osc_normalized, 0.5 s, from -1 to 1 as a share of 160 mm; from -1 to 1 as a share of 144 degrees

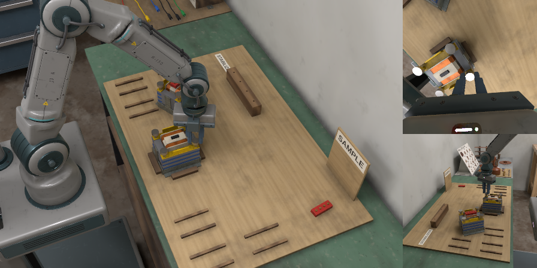R 461 -40 119, 0 0 -100, 89 -46 0, 20. Base. Camera 143 -849 1138, 25 61 -76, 92 -39 -1

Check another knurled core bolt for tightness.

[-0.002, -0.005, 0.000, 0.000, 0.000, 0.002, 0.36, 0.000, 0.000, 0.000]
